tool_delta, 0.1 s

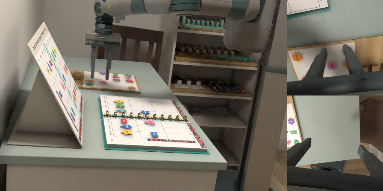R -83 247 2074, 0 100 0, 12 0 99, 128. L -122 421 1635, 0 100 -1, -99 0 -11, 44. Base. Camera 478, 3 28 96, 99 -11 0

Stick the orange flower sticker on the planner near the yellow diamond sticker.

R500500500500500500500 L446528505499499501500 B500500500
